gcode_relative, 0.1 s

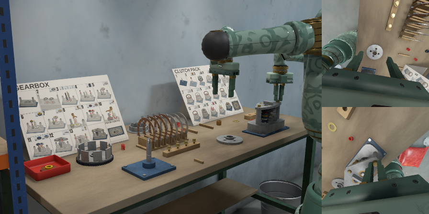R 367 -135 142, -1 1 -100, -57 -82 0, 12. L 376 268 217, 1 0 -100, 100 -2 1, 67. Base. Camera -477 1364 466, 72 -65 -22, -67 -74 0

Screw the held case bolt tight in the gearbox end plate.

T1 G91 G1 X0.0 Y0.0 Z0.0 A-0.1 B-0.1 C-12.4 S0.0
